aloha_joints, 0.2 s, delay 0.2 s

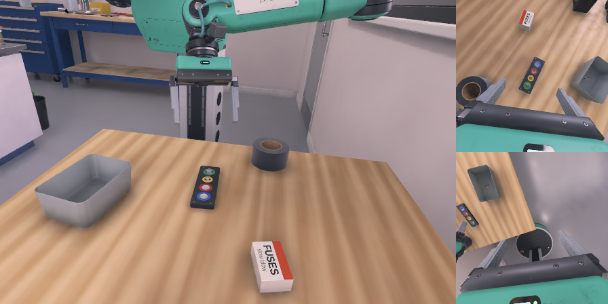R joints 107 25 -89 94 -74 97 -111, 574 -66 326, 0 0 -100, 0 -100 0, 110. L joints 95 54 -105 121 56 -84 -78, 576 287 137, 45 26 -86, 50 -87 0, 110. Torso joints 612. Camera 1092 480 353, -85 -23 -47, -29 95 6
[1.657, 0.938, -1.833, 2.119, 0.971, -1.473, -1.358, 1.00, 1.876, 0.442, -1.554, 1.633, -1.286, 1.699, -1.929, 1.00, 0.612]

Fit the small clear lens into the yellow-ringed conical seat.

done
